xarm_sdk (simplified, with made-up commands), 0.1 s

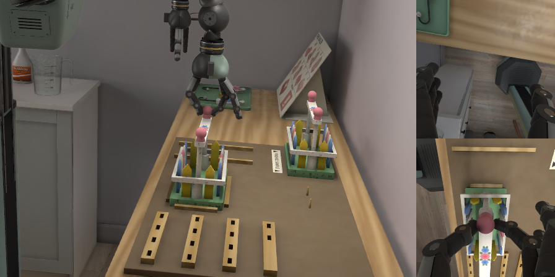R 501 -172 200, 0 -1 -100, 100 0 0, 17, tips 0 -18 144, 23 77 145, 0 17 146, -23 80 144. L 407 425 228, 0 0 -100, 0 -100 0, 126, tips 0 76 145, 23 -74 147, 0 -74 147, -23 -74 147. Base. Camera 451 -1675 631, 4 95 -32, 100 -2 7
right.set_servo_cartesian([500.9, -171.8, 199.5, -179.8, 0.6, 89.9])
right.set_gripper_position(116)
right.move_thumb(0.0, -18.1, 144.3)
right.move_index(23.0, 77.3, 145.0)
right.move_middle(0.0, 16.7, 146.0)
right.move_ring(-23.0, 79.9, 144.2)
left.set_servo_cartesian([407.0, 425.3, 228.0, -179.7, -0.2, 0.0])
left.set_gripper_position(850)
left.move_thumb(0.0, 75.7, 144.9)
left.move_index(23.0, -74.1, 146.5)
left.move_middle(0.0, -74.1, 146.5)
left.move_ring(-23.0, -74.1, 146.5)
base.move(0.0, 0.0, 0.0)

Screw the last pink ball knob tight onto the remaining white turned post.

right.set_servo_cartesian([500.8, -170.9, 200.8, -179.7, 0.6, 91.4])
right.set_gripper_position(118)
right.move_thumb(0.0, -19.0, 144.3)
right.move_index(23.0, 77.4, 144.9)
right.move_middle(0.0, 17.7, 146.0)
right.move_ring(-23.0, 81.3, 144.2)
left.set_servo_cartesian([406.7, 425.8, 227.9, -179.7, -0.2, 0.0])
